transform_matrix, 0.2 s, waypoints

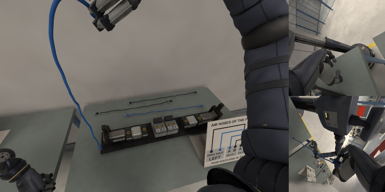R 373 3 707, 29 79 -54, -94 15 -29, 3, tips 16 34 107, 19 58 108, 6 45 63, -10 43 56, -22 41 51. L 273 340 149, 11 -36 -92, 96 29 0, 16, tips 17 -25 107, 17 -68 107, 6 -44 75, -9 -40 66, -21 -39 60. Base. Camera 128 -22 745, 68 -19 -71, -27 -96 0
right matrix: 0.146 -0.944 0.294 0.373 -0.593 0.154 0.790 0.003 -0.792 -0.290 -0.537 0.707; gripper: 0.003; thumb: 0.016 0.034 0.107; index: 0.019 0.058 0.108; middle: 0.006 0.045 0.063; ring: -0.010 0.043 0.056; little: -0.022 0.041 0.051
left matrix: -0.268 0.957 0.112 0.273 0.885 0.290 -0.364 0.340 -0.381 0.002 -0.925 0.149; gripper: 0.016; thumb: 0.017 -0.025 0.107; index: 0.017 -0.068 0.107; middle: 0.006 -0.044 0.075; ring: -0.009 -0.040 0.066; little: -0.021 -0.039 0.060
base: 0.000 0.000 0.000

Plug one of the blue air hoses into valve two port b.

right matrix: 0.146 -0.944 0.294 0.373 -0.592 0.155 0.791 0.003 -0.793 -0.290 -0.536 0.707; gripper: 0.000; thumb: 0.019 0.049 0.099; index: 0.022 0.041 0.097; middle: 0.006 0.045 0.064; ring: -0.010 0.042 0.057; little: -0.021 0.041 0.051
left matrix: -0.273 0.956 0.110 0.273 0.883 0.294 -0.365 0.340 -0.381 -0.003 -0.925 0.149; thumb: 0.018 -0.024 0.107; little: -0.021 -0.040 0.060
